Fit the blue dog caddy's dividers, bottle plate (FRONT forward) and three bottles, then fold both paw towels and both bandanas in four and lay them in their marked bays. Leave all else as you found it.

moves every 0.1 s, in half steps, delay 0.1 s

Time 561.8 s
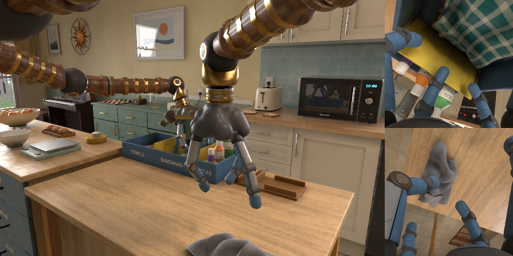C513 R514564399500600500584500554047t500465679i616500677m500532678r384500677e538463302 L508584537538586467434550556143t500651652i570500679m500488679r430500679e384517519

L498508499500494500500
L499506498
hold
hold
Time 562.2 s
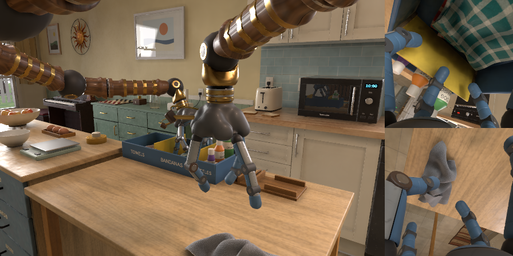C513 R514564399500600500584500554047t500465679i616500677m500532678r384500677e538463302 L508585536539586469432550554143t500651652i570500679m500488679r430500679e384518519

hold
L496500499
hold
L497504497
L499506498
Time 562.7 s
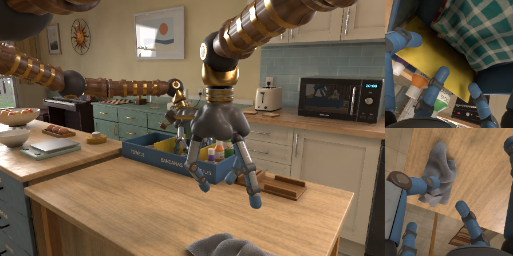C513 R514564399500600500584500554047t500465679i616500677m500532678r384500677e538463302 L508586536539586469432550554143t500651652i570500679m500488679r430500679e384518518

L499508498
L499508498
L497510497
L497508497
